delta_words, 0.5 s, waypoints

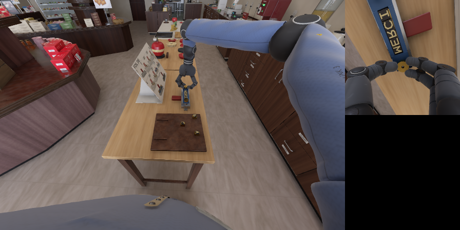R 97 497 733, 0 100 -1, -91 0 42, 16, tips 0 -22 159, 15 16 160, -15 16 160. Camera 1369, 0 74 67, 100 0 0

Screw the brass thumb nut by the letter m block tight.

R left 3 up 2 away 2 cw 55 close 15t500511495i500492497m500493496
